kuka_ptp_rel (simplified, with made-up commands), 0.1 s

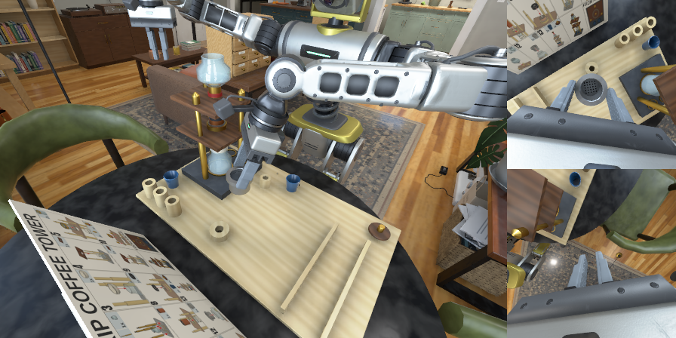R joints 127 69 -100 99 -73 112 -9, 386 -369 1104, 0 0 -100, 66 -75 0, 17. L joints 101 31 -97 94 -88 69 21, 515 65 978, 26 -23 -94, -68 -74 0, 57. Torso joints 376. Base. Camera 792 312 1296, -61 -47 -64, -64 77 4

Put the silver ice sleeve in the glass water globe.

R: PTP_REL {A1 0.05, A2 0.00, A3 0.03, A4 0.03, A5 0.03, A6 0.05, A7 0.05}
L: PTP_REL {A1 2.46, A2 -1.74, A3 1.54, A4 -0.13, A5 2.26, A6 2.07, A7 0.46}
L: GRIP(47.2)
